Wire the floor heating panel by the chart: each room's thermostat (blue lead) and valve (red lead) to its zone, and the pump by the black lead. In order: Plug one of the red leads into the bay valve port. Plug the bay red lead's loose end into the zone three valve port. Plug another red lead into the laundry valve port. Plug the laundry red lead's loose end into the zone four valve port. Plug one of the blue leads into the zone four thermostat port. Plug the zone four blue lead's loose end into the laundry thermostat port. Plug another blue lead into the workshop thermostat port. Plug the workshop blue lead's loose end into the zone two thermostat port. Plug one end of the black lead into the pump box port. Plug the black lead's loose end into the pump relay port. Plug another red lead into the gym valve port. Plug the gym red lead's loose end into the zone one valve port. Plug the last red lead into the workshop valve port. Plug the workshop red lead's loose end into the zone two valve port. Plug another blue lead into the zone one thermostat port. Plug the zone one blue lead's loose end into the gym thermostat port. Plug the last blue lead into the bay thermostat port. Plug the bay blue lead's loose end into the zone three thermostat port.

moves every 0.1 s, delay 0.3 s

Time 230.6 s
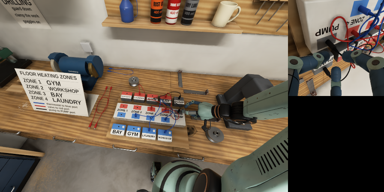C556 R565635318445572543444430544024t500480646i517510647m483510647e574514261

R473482512496484492500
R458485520495480489500
R447487525494476487500
R441491527495474485500
R438494528497473484500
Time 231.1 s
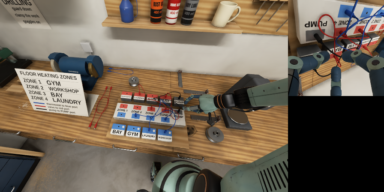C556 R559624319446579528429439536024t500480646i517510647m483510647e565509252

R436497529499473484500
R437500528500474484500
R437504527502474485500
R437506527503474485500
R436507527505473484500
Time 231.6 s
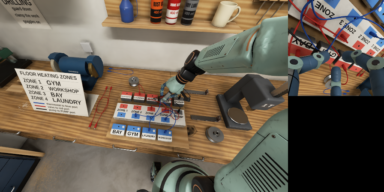C556 R527621333466594499406466498024t500480646i517510647m483510647e554511260

R438507526507473485500
R437507526509473486500
R438508525510474487500
R438509525511473488500
R439512525513473489500
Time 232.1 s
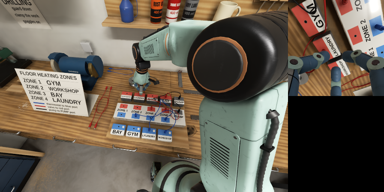C556 R494624347498600498413497450024t500480646i517510647m483510647e534522278

R441516524514474491500
R442520524514475493500
R443524524514475494500
R446527523514475495500
R452529521513478497500
